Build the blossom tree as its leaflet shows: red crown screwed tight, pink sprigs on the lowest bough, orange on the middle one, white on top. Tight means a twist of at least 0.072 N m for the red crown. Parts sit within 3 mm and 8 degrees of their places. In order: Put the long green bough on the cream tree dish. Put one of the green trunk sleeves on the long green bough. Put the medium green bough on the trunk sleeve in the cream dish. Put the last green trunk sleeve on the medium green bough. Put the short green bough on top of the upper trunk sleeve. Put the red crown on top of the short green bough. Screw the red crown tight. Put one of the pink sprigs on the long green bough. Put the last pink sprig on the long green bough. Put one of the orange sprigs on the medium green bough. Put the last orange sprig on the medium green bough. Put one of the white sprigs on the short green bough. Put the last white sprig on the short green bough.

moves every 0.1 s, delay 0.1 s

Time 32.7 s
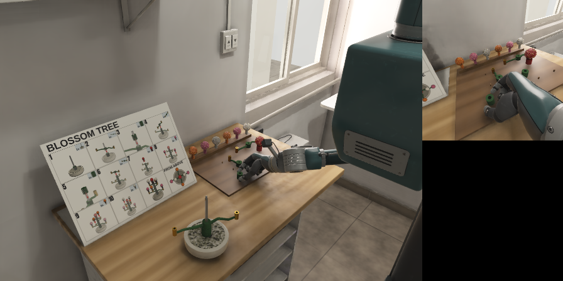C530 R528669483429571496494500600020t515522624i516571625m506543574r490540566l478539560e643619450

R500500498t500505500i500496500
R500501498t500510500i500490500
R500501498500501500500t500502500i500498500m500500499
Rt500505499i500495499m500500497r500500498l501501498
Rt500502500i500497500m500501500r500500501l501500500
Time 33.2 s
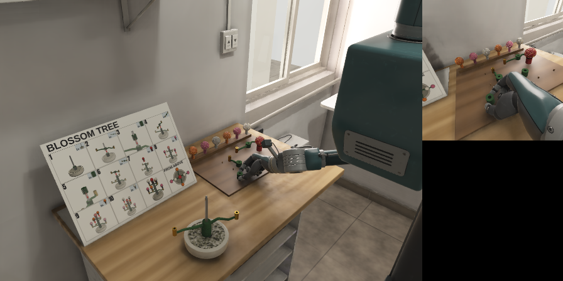C530 R528670483429571496495500600011t515528624i516565625m506543574r490540566l478539560e643619450

Rm500500501
Rt500498500i500501500l500500501
Rt500503499i500497499m500500499r500500499l500500499
Rm500500497r500500497l500500497
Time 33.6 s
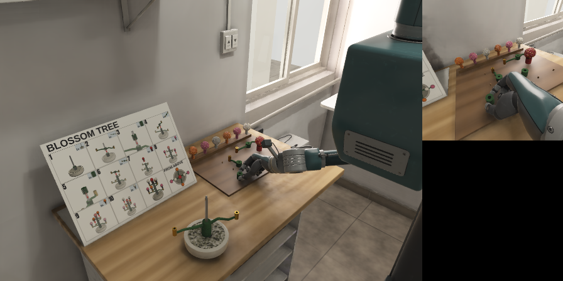C530 R528670483429571496495500600009t515529624i516563625m507543574r490540566l479539560e643619449

Rt500505499i500495499
R500498499m500500497r500500497l500500497
R500491499m500500497r500500497e502495507
R499482497t500505499m500500497l500501498
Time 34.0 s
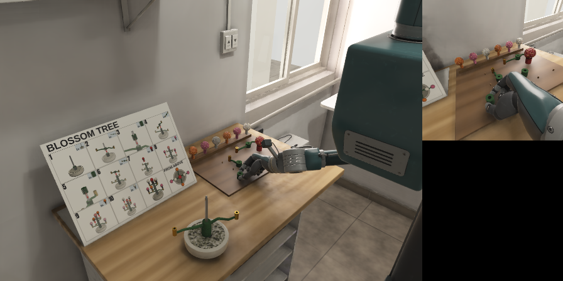C530 R528669483429571496495500600008t515530624i515562625m507544570r490540562l479539556e643619449

R495473489500498500500m500500497r500501498
R489467477500497500500l500501499
R484465466501496500500e493503501
R480466458501495500500i501495499r499501499l500501499e488507497
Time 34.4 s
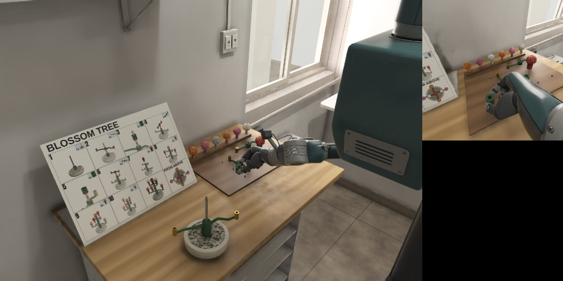C530 R526658477429571495493500600007t515530624i515562625m507544567r491541560l479540554e644618452

R479468454500495500500e484510493
R479468453500495500500e481511490
R481468452500494500500e479512488
R484469451500494500500e479512486
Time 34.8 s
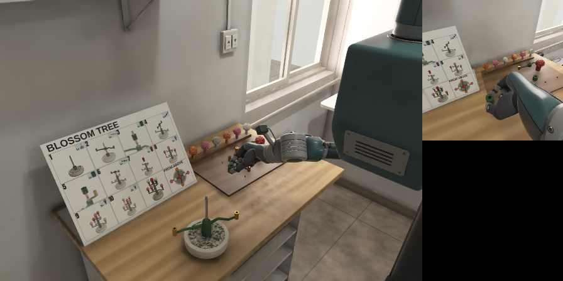C530 R518645459430571490486500599007t515530624i516562625m507544567r490542559l478541554e637622449

R487470449500494500500e479511484
R489471449500494500500e478510482
R488474448500494500500e476511478
R486477447500494500500e473511475
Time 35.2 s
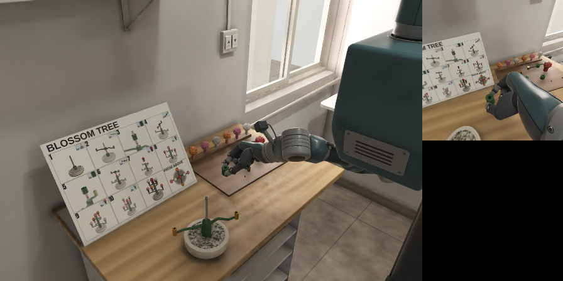C530 R513633438431571484478500597007t515530624i516562625m507544567r490542559l478541554e628626442

R484482450500494500500e471509475
R483486455500495500500e472507477
R485492467500496500500e478505483
R489495478e485502488
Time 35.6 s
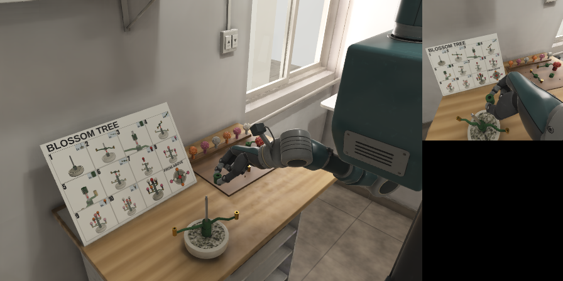C530 R507626419433571480471500596007t515530624i516562625m507544567r490542559l478541554e617630432

R495498489
hold
R500500498
hold
hold
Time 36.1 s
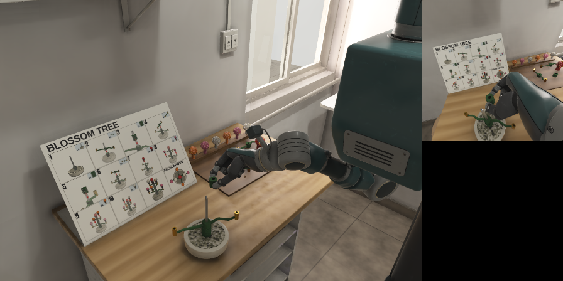C530 R505625415433571479470500595007t515530624i516562625m507544567r490542559l478541554e612631428

R496501491
R493503484
R491503480
R492503483t501505499
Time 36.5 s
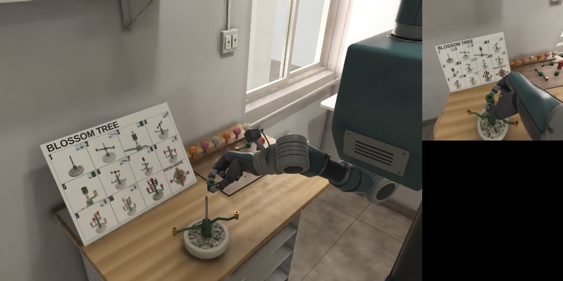C530 R503626412433571479470500595007t515530624i516562625m507544567r490542559l478541554e611631426

R494504489
R496506496
R497507500
R499507501e502500506
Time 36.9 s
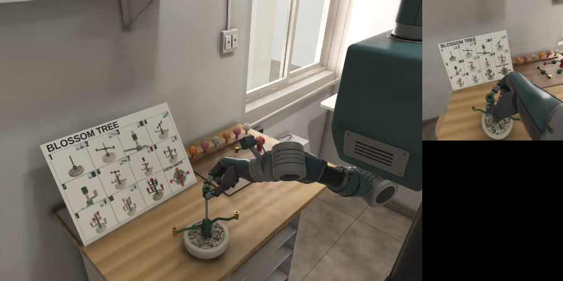C530 R501628408433571479470500595007t515531624i516562625m507544567r490542559l478541554e609631423

R500507500
R500507499
R500505499
hold
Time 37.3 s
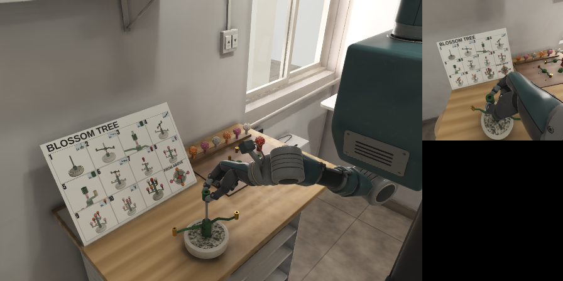C530 R500630408433571479470500595007t515531624i516562625m507544567r490542559l478541554e610631424

hold
hold
R500507499
R500516499
R500527499
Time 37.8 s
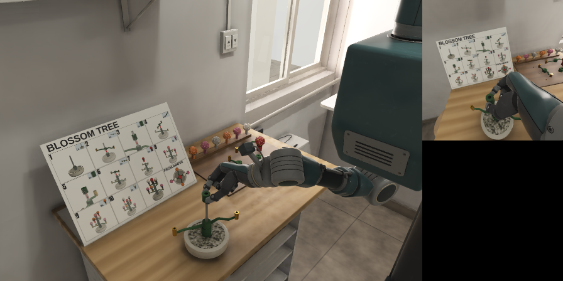C530 R500632409433571479470500595007t515531624i516562625m507544567r490542559l478541554e610631424

R500534499e511500505
R500534499
R500529499
R500520499
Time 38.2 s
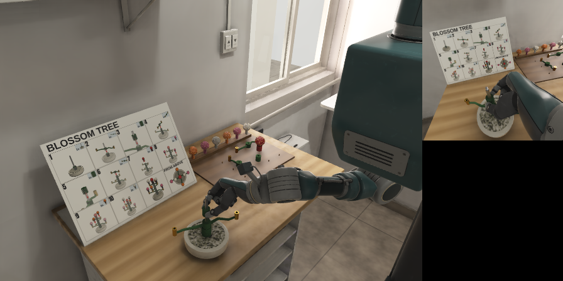C530 R500645408433571479470500595007t515531624i516562625m507544567r490542559l478541554e614631425

R500513499
R500506499
hold
hold
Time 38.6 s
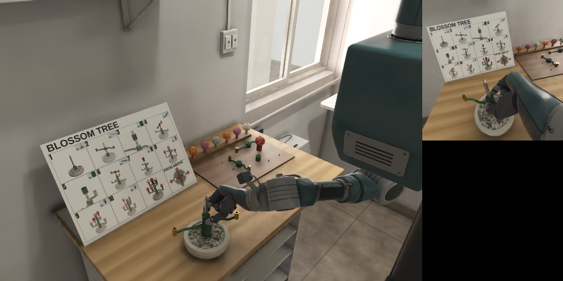C530 R500650408433571479470500595007t515531624i516562625m507544567r490542559l478541554e616631425

R500501499500499500500t500502500i500497499
Rt499500500i499500500
Rt500499500i500501500
Rt500498500i500502500
Rt500498500i500502500
Rt500497500i500503500
Rt500494500i500507500m500500502r500500502l500500502
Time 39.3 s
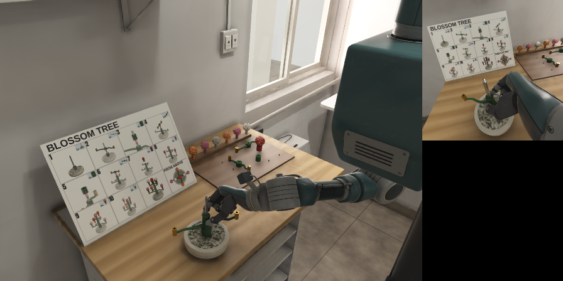C530 R500650408433571478469500595011t515528624i515564625m507544567r490542559l478541554e616631426

Rt500495500m500499504
Rm500498504l501498503
R500498499t500498500m499500505r500500502l501498503
R501492499i500501500r500500502l501499503
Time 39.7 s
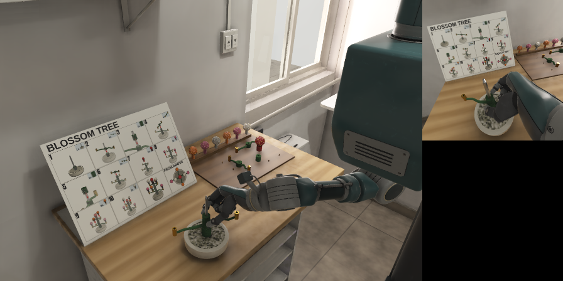C530 R500650408433571478469500595019t515523624i515571625m507542570r490541561l478541556e616631426

R504485501m500501502r500500502l500500502
R514479506m500501501r500500502l500500502e508499507
R523477515501501499500e515498513
R526483532501503496500e517496521
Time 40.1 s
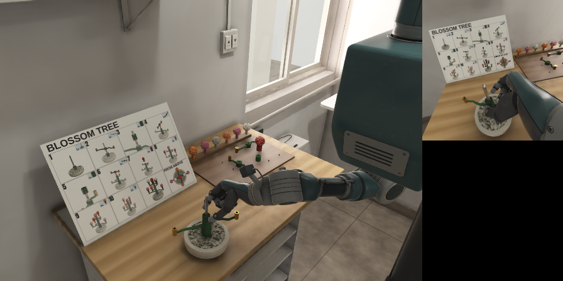C530 R503645410433571478469500595021t515522624i516572625m506543574r490541564l478539559e617631426

R524491548501504493500r500499501e516493528
R521497558501505490500e512491533
R519500561501505489500r500499501e509490533
R516502562502505489500e508490533
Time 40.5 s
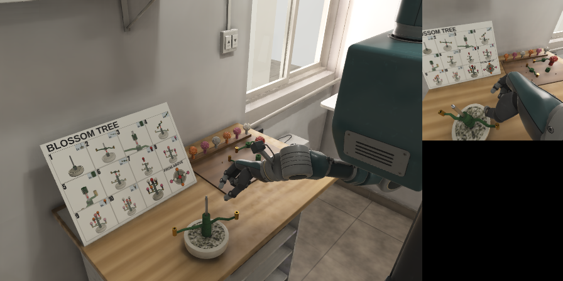C530 R513640427438577482474501596021t515522624i516572625m506544574r490541566l478539560e624629437

R515503561502505490500e507488533
R514505562502505490500e507486533
R513506562501504491500e507485531
R511507562501504492500e506484530
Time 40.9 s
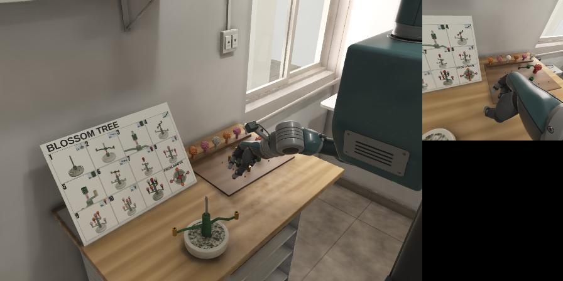C530 R520642453449585488480502598021t515522624i516572625m506544574r490540566l478539560e627624451

R511508562501504492500e505484528
R511508562502505491500e502484526
R512509561502505491500e500485523
R513511560502505491500e499486521
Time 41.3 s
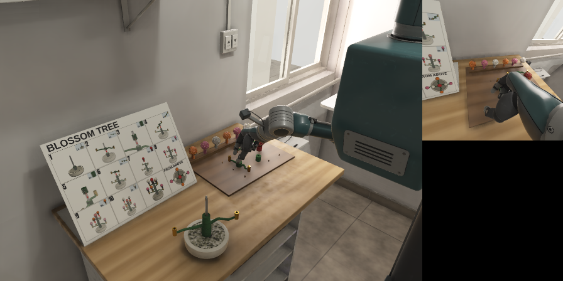C530 R524646479459591491486503599021t515522624i516572625m506544574r490540566l478539560e629617462

R515513559502505490500e499486520
R517515559502505490500
R519516558502505491500
R520517556501505491500
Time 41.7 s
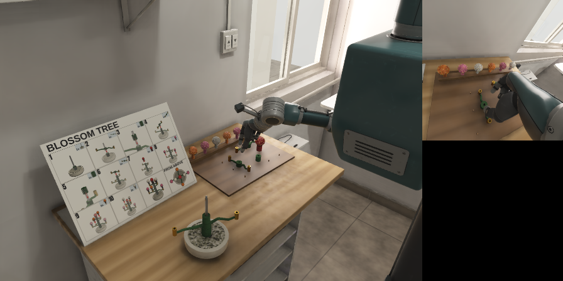C530 R530652505472596496493502600021t515522624i516572625m506544574r490540566l478539560e628612470

R520517553501504491500
R518516546502504493500e493491512
R516514537502503494500
R512510526501502495500
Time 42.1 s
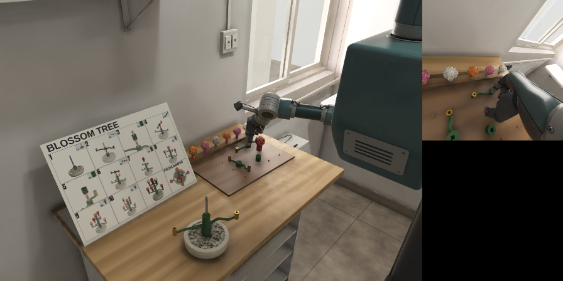C530 R538659527483599499499501600021t515522624i516572625m506544574r490540566l478539560e625608475

R508506516501502497500
R504503507
hold
hold
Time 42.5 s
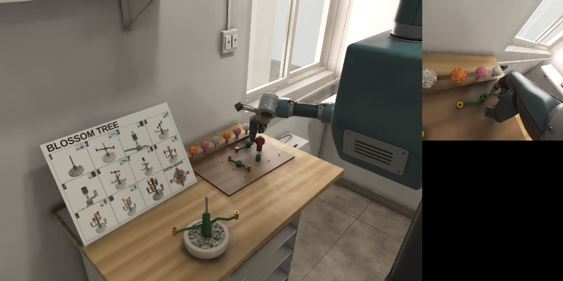C530 R542663536488599500502500600021t515522624i516572625m506544574r490540566l478539560e624607477

R500499499
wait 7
R497502501500499500500
R494506503500498500500
R494510503
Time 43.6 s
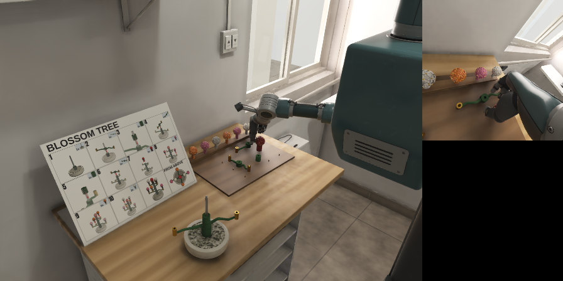C530 R542663536487599500502500600021t515522624i516572625m506544574r490540566l478539560e623607477

R495512502500499500500
R498512501
R499510500
R500506498
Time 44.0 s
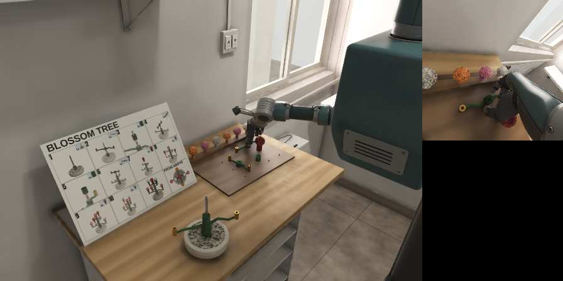C530 R540668538488599500500500600021t515522624i516572625m506544574r490540566l478539560e620608477

hold
hold
hold
R500500499t500505500i499494500
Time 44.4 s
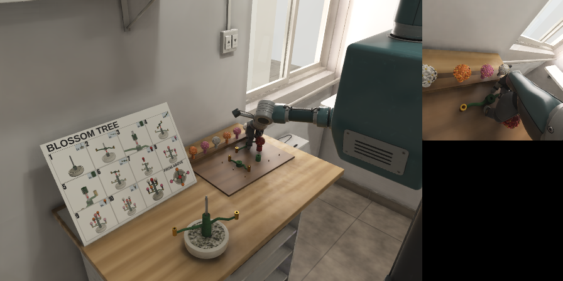C530 R540670537488599500500500600021t515522624i516572625m506544574r490540566l478539560e620608476

Rt500511500i500489500
R500500499t500503500i500497499
Rt501507499i501493498m500500497r500500497l501500497
hold
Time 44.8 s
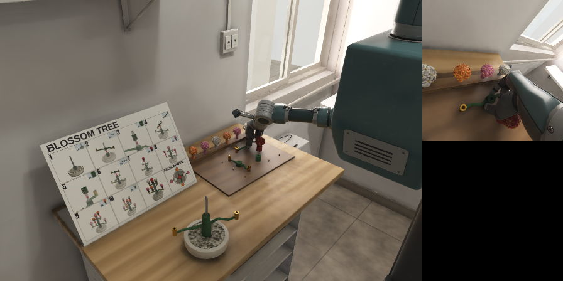C530 R540670538488599500500500600011t515528624i515565625m506544574r490540566l478539560e620608476

Rt500504500i500496500m500500497r500500497
Rt500503499m500500497r500500497l500500498
Rm500500497r500501498
Rt500504499i500496499l500501498
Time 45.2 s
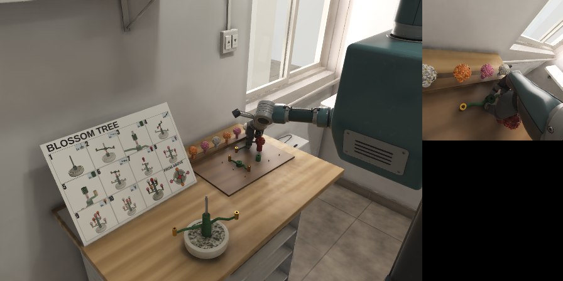C530 R540670538487599500500500600010t515529624i515564625m506544570r490540562l479539556e620608476

Rr500501499
R500498498t500505499
R500491498
R499482497i501496499m500500499
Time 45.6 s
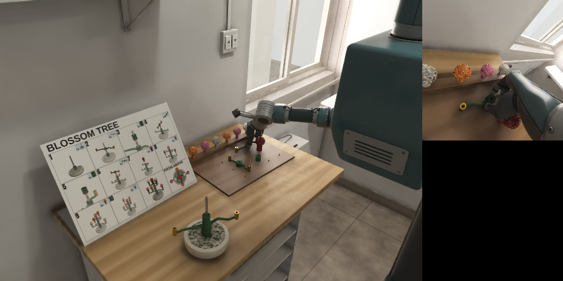C530 R540670537488599500500500600009t515529624i515563625m506544568r490541561l479540555e620608476

R496472488501496500500
R491466474500492500500r500501499e512493506
R486464459500488500500i500495499e513493505
R481464447500484500500t500506499m500500499l500500499
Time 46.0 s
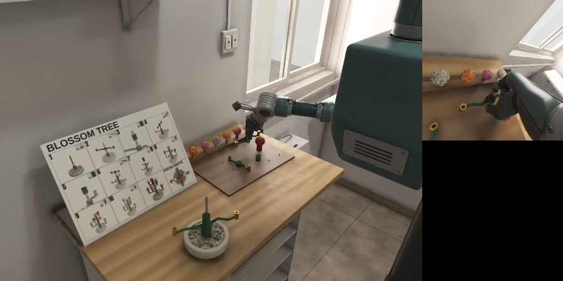C530 R538658531487599499493500600009t515529624i516564625m506544567r490542560l479540555e623607477

R479466440500481499500t500507499i501494499r500500499
R478468437500480499500i501493498m500501498r500500498l500501498
R478471436500480500500t500507498i501492498
R477475434499481500500e491502500
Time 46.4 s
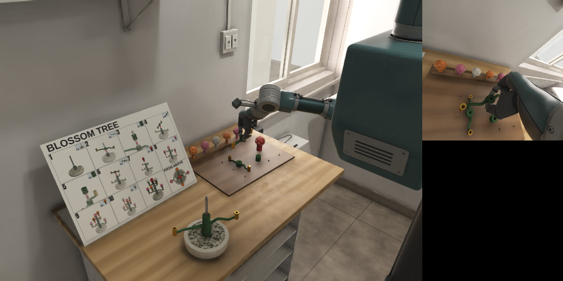C530 R530645507488599497468499595009t515530624i515563625m506544566r490542558l478541553e626606478

R477479432499481500500e486504499
R477483432500481500500e481506497
R478486433500481500500
R478488434500481500500
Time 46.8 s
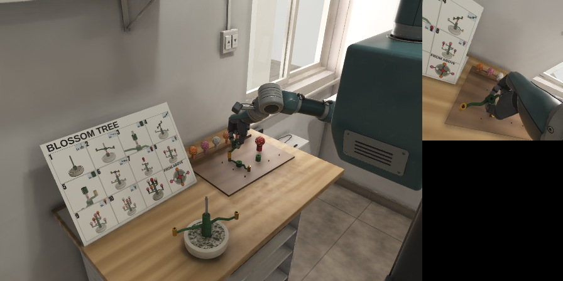C530 R521637480489599494444499583009t515530624i515563625m506545565r490542558l478541552e621608477

R477488433500481499500
R476488432500480499500
R475488431499480500500e462506489
R475488432499481500500e460504487
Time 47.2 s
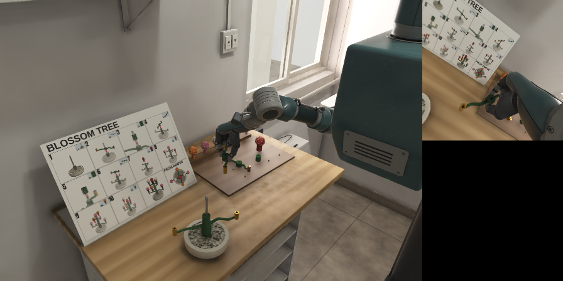C530 R512632453492599492423499564009t515530624i515563625m506545565r490542558l478541552e608612472

R475488433500483500500e456504483
R475488435500484500500e455503480
R478489441500486500500
R482490451500488500500
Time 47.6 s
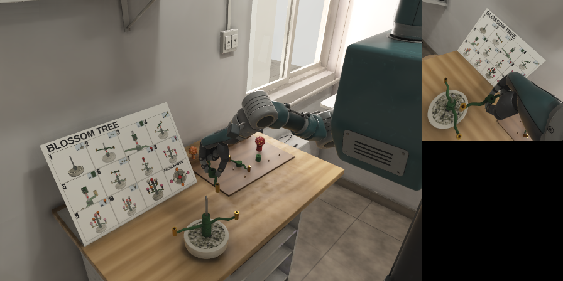C530 R502627426494599490410499544009t515530624i515563625m506545565r490542558l478541552e590614465

R487493465500491500500
R491495477499494500500
R496498488
R499499495
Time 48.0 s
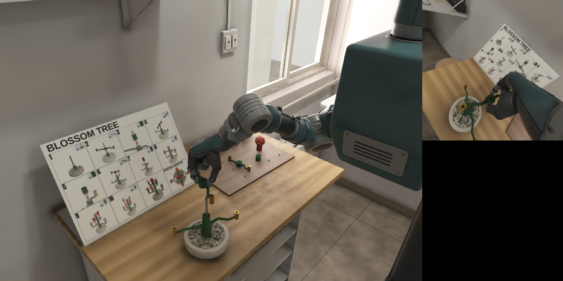C530 R497625414496599489406500534009t515530624i515563625m506545565r490542558l478541552e579614459

hold
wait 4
R500501499
hold
hold
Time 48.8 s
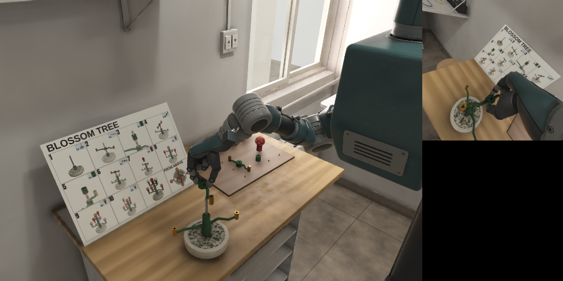C530 R497625413496599488406500534009t515530624i515563625m506545565r490542558l478541552e579614458

hold
R504502493501499500500
R507503487501498501500
R508504483500498501500
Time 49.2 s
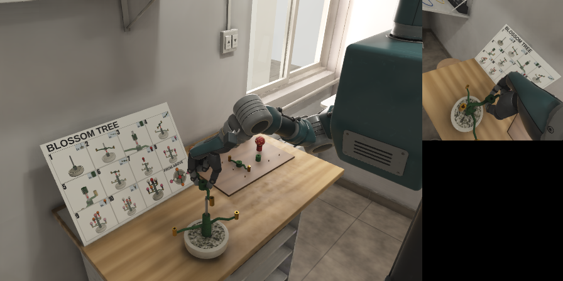C530 R498625412496599489406500533009t515530624i515563625m506545565r490542558l478541552e579614458

R507504485500498500500
R504505492
R501506498
R499508501
